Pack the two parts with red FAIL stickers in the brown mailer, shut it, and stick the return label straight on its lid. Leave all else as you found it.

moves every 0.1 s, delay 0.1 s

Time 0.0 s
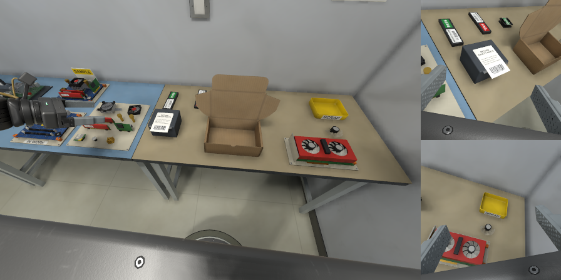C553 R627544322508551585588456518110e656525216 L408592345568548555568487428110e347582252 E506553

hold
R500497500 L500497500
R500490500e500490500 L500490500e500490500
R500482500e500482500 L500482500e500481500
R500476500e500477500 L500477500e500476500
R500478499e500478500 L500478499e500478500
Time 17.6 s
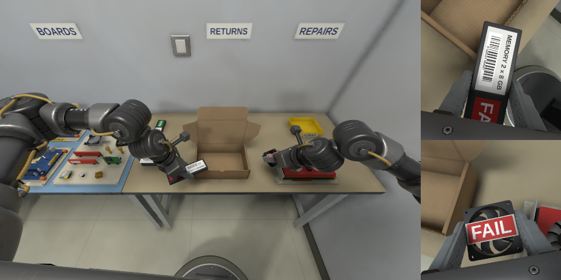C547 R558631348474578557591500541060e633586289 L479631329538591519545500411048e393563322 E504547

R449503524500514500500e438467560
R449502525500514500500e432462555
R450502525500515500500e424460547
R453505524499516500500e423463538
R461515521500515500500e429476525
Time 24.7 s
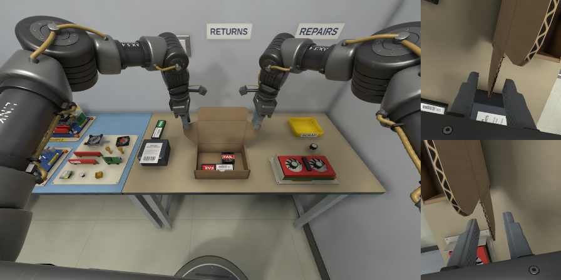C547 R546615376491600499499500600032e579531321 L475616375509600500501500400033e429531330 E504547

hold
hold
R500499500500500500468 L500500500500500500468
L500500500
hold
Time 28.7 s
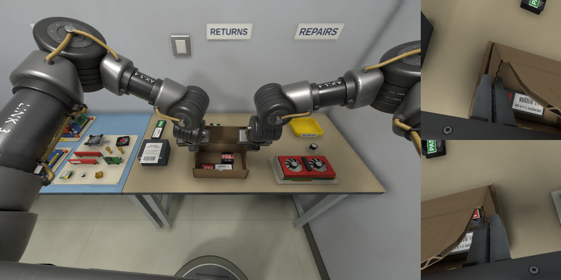C547 R536624356500585553600501497002e590537320 L485625356499585553600498504002e437531330 E504547

R500511492512500500500e476501506 L500509492512500500500e539503496
R499507495506500500500e483498503 L500506495506500500500e524501497
Re493498501 L500502498502500500520
R500502500
hold
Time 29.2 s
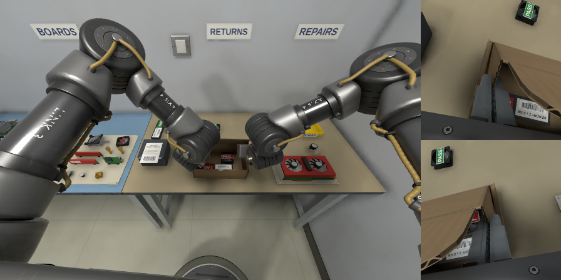C547 R536628353500574567600502498002e582538322 L485629352499574567600498503002e453531329 E504547

L500500500
hold
hold
L500499499
L500494495e508488495
L500489490500500500540e514478491
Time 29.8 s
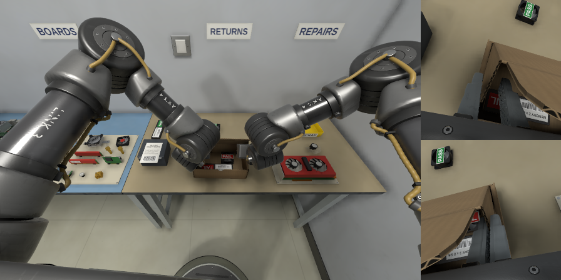C547 R536628353500574567600502498002e581538322 L485628352499574567600498503022e452531329 E504547

L497486486498499497540e504477492
L494487485496498494540e488481496
L489493487493496489540
L487499491491495486540
L488501494491494484527
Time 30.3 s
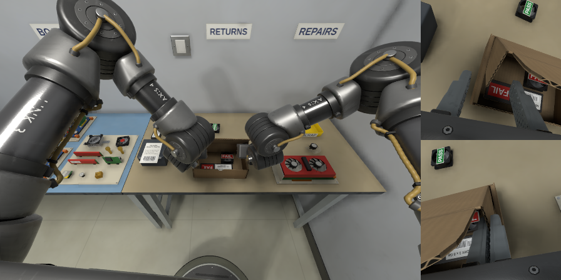C547 R536628353499574568600503498002e581538322 L482623346504577563599490506057e449522327 E504547

L491502495491495484500
L493502495490495484500
L494502497490495484500
L495501498490494483500
L495502498491494483500
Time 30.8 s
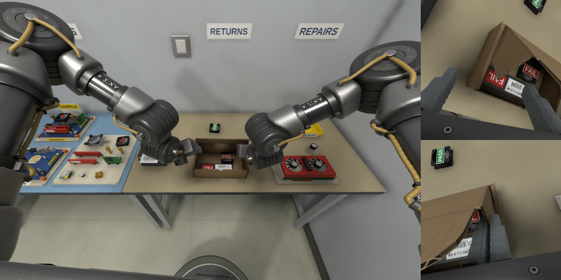C547 R536628353500574567600502498002e581538322 L478624343520583552592466519084e420527328 E504547

L496501498491495483500
L497501499491495484500
L497502499490495484500e454522484
L498501500490495483500
L498501500491495483500
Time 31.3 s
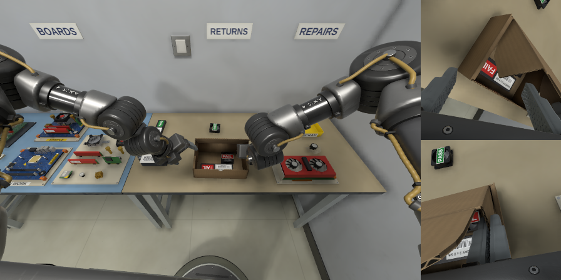C547 R536628353500574567600502498002e581538322 L476625343539582541577446535084e394538322 E504547

L498501501491495483500
L499502502491494484500
L500502503490494484500
L501501503490495484500
L500501504491495483500
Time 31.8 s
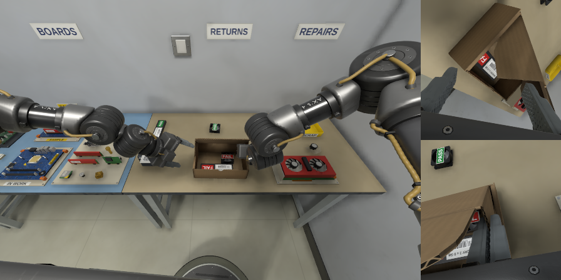C547 R536628353500574567600502498002e581538322 L476626343558574534555434551084e377550313 E504547

L500501505491495483500
L501501506491495483500e488518488
L502502507491494483500
L503502508491494484500
L504503510490494484500
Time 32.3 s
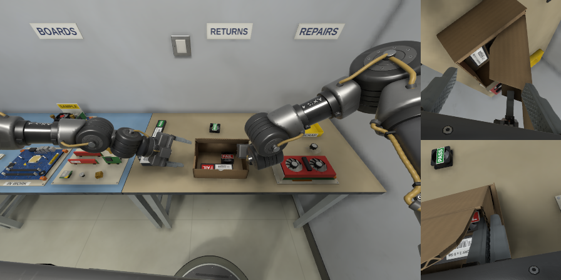C547 R536628353500574567600502498002e582537322 L476626346575560529530431565084e370559306 E504547

L505503512491495484500
L505504514491495484500
L506503513492496486500
L506502511494496489500
L505502508496497493500
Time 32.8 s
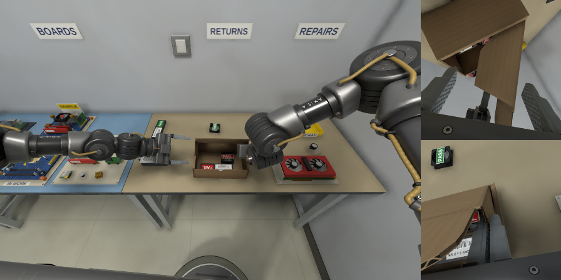C547 R536628353500574567600502498002e581537322 L478627352586542528506437578084e369570304 E504547

L503501505498499496500
L501500502
hold
hold
hold
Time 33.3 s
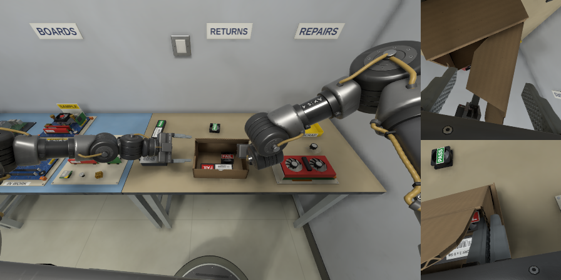C547 R536628353500574567600502498002e581537322 L479628354588537528500440580084e370573304 E504547

L505502502
L511504504
L516506505
L518507505
L517507505e515505511
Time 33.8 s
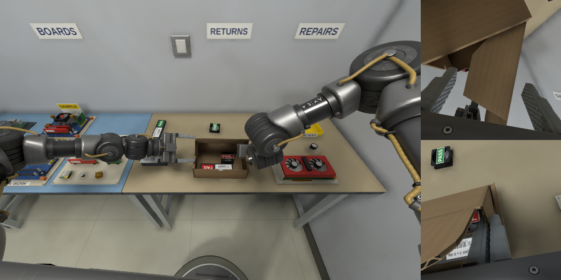C547 R536628353500574567600502498002e581537322 L483630356588537528500440580084e373574306 E504547

L514506504e512503509
L508504503500499500500e507502505
hold
hold
L500500500500500500474
L500500500
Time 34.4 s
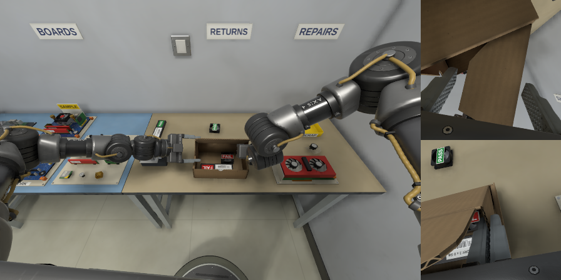C547 R536628353500574567600502498002e581538322 L488632357588537529499440580084e378576310 E504547

hold
hold
hold
hold
R501502500499500500520 L500500500500500500494
hold
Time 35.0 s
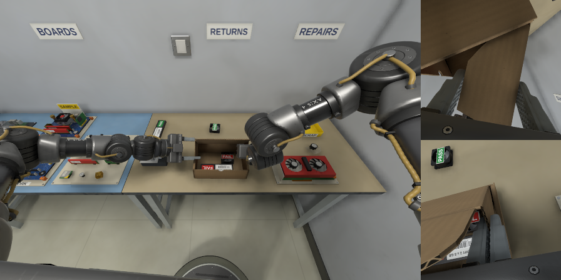C547 R536628353500574567600502498002e581538322 L488632357588537529499440580063e378576310 E504547

hold
hold
R500498499
R500493495
R499487489500500500538e489481498
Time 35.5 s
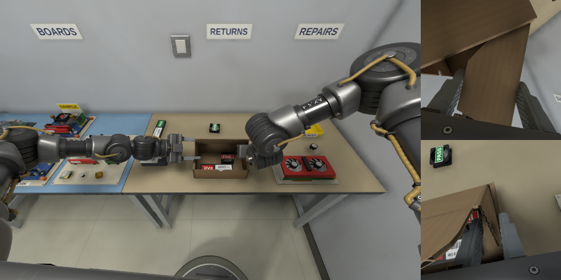C547 R536628353500574567600502498022e582538322 L488632357588537529499440580063e377576310 E504547

R498483483498503502500e481470496
R496482479496506504500e476462493
R495483477494510507500e480465492
R494484477493513508500
R493484479491514510500
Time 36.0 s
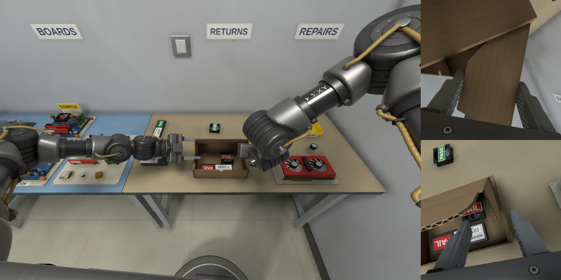C547 R535621344500577563599507490059e574524320 L488632357588537529499440580063e378576310 E504547

R492484480491514510500
R492482483491514510500
R491480486491514510500
R490479491491515511500
R490478495491515511500
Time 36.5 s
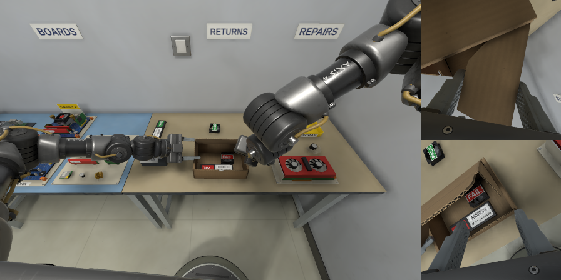C547 R531611335500587550590522462060e576512314 L488632357588537529499440580063e378576310 E504547

R490477501491514510500
R490476507491514510500
R489477512491514510500
R489479516491514511500
R489483520491514511500
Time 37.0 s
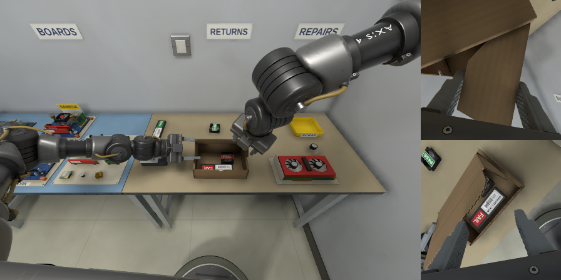C547 R526601336496593537575528440060e582507311 L488632357588537529499440580063e377576310 E504547

R489486522491515510500
R489491522491515510500e503505502
R489495521492514510500e502509504
R490499520492514510500e504516507
R489501519492514511500e503519509
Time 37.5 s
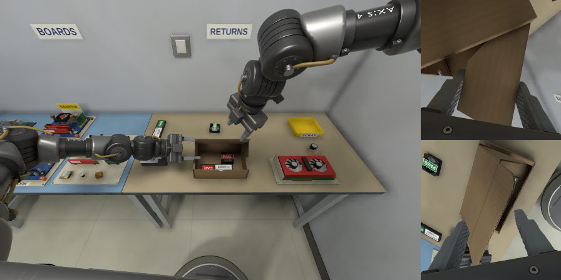C547 R520594348486596524549527418060e585511312 L488632357588537529499440580063e378576310 E504547

R489503518492515511500e502519509
R490505517492515510500
R489507515492514510500
R489508513491514511500
R490508512492514510500
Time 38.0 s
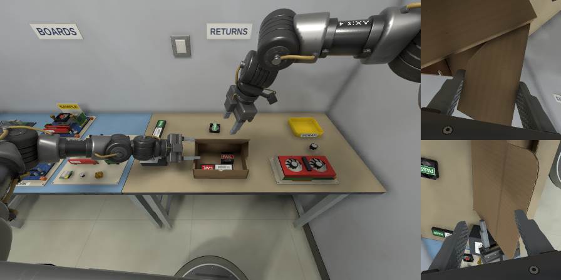C547 R515596355475596515525522406060e586519316 L488632357588537529499440580063e377576310 E504547

R491509511492514510500
R492509507494511508500
R494510502495509506500
R496509495497505504500
R498509490
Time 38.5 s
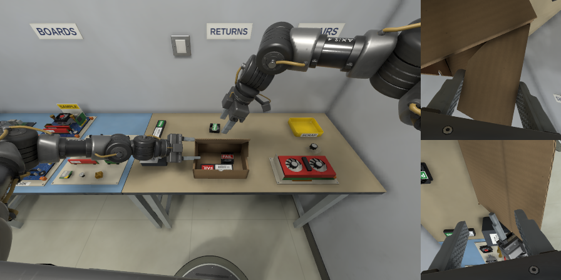C547 R510601359463593509501511401060e588529319 L488632357588537529499440580063e377576310 E504547

R500508489503500500500
R500507490507500500500
R500507489510500500500
R500509488512500500500
R501512489513499500500
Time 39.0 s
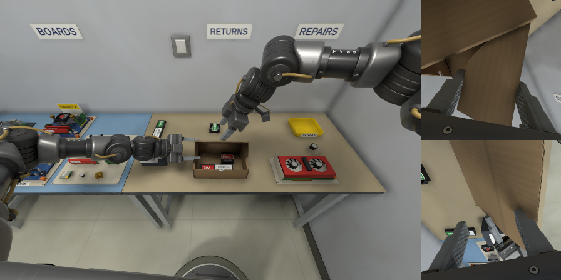C547 R510605355462591517500518402059e592531318 L488632357588537529499439580063e377577310 E504547

R501515490513499500500
R501518493512500499500e503508501
R501520496511500499500e501510502
R501520500508500499500e499512503
R501520504
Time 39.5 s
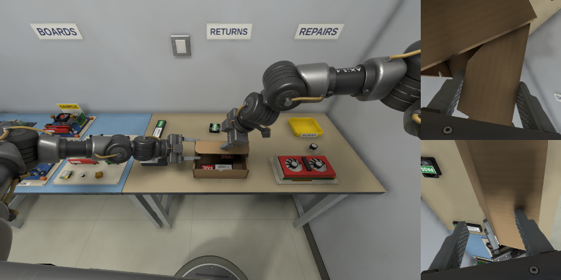C547 R510612351462585537500540408059e595536319 L488632357588537530499439579063e377577310 E504547

R501520507500499500500
R501520508496499500497
R501519509490500499500
R501517510485500499490
R500514510487500499500
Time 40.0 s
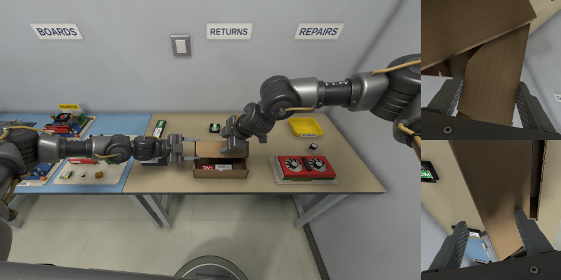C547 R510619354462586533501536407059e594541320 L488632357588537530499439579063e377576310 E504547

R500510508492500500489
R500507505500500500500
R501504505506500500488
R501504504509500500500
R501504504508500500490
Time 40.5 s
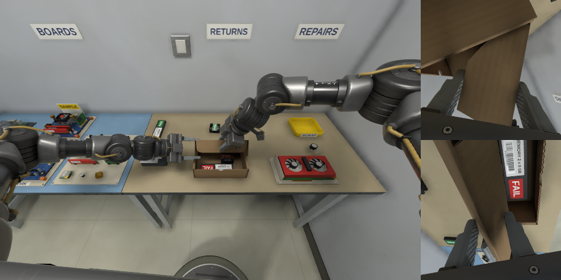C547 R510623357462589525501527404030e592544320 L488632357588537530498440580063e377576310 E504547

R501504505508500499500
R500505504508500499500
R500504503506500499500
hold
hold
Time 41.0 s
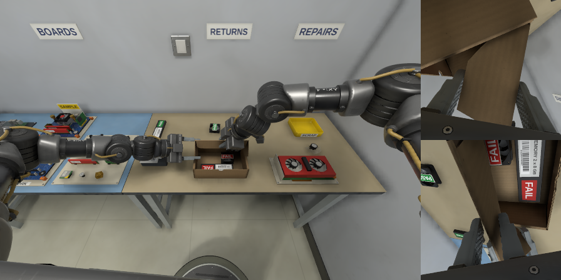C547 R510624358462585537501540408021e594545320 L488632357588537530498440580063e377577310 E504547

R501502502500500500500
hold
L501500499500501500521
hold
hold
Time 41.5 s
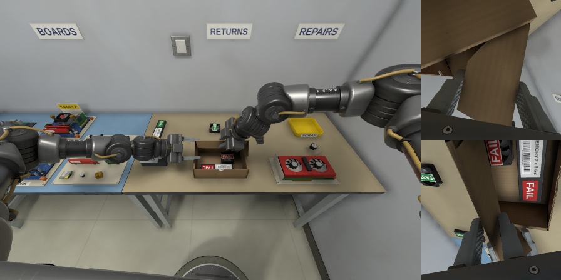C547 R510624358462585537501540408021e594546320 L488632357588537530498440580063e378577310 E504547

hold
hold
hold
L496499500
L489496497
R500503500501500500500 L480491494
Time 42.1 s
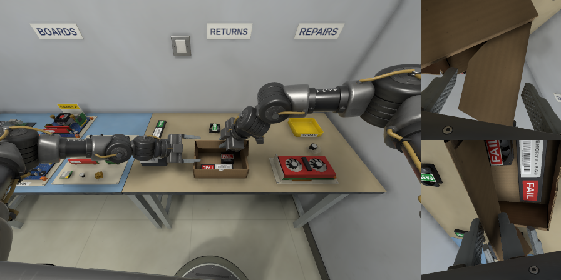C547 R510624358462585537501540409021e594546320 L488632357588537529499440580084e377576310 E504547

R500504497503500500500e500500500 L472488491
R500507494505500499504 L465489489501499501460
R500509492506500499500 L459496488503497503460
R501511491507500499505 L455503487506495505460e470491468
R501512490507500500500 L454508486509492507466e471494465
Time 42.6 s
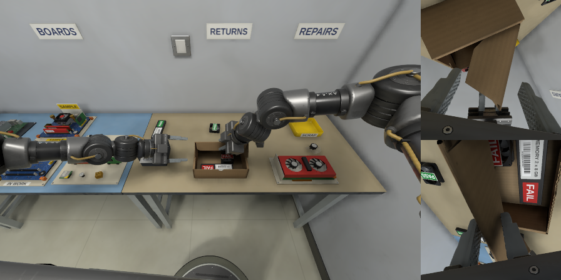C547 R510625356462582543500546411027e594546320 L473627352587538531499438579067e365571300 E504547

R501512490506500500503 L455510486511490508500e473497463
R501513490504500500500 L458509487512489509500e476498464
R501512491503500499504 L460507487513488509500
R501513490503500500500 L460506486513488510500
R501513490503500500504 L459506485512488510500
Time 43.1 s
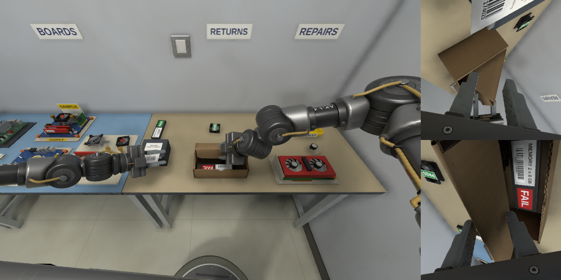C547 R510630352462577551500555416041e595552320 L451631345574542552496424565033e353570282 E504547

R501514490 L458506484512488509500
R501513491 L458507484512489508500
R500512492498499499500 L458508487512490508500
R500510491493499499500 L467509494510492507500
R500507492487500500500 L484510504506494505500
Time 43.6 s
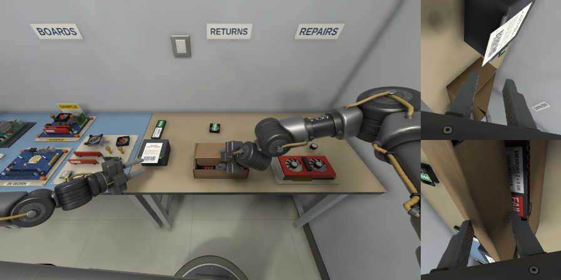C547 R510636347462577552501556417047e595558320 L428635337554538575499411546033e346571264 E504547

R500503494483500500504 L496508509503496502500
R501502494481500500500e498488501
R501503493480500500500e496488502
R500505493480500500500e495494502
R500508493481500500494
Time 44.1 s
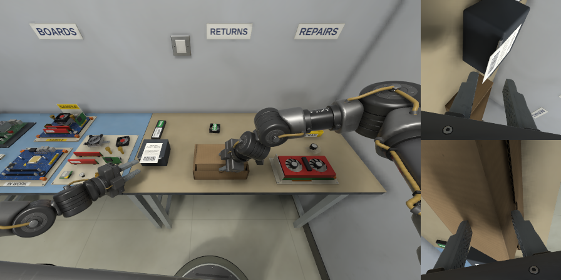C547 R510638344462588528501530405051e594553321 L426638339549537579499410543033e347573265 E504547

R500511494481500500500
R500513495482500500493
R500511496485500500500
R500507497490500500500
hold
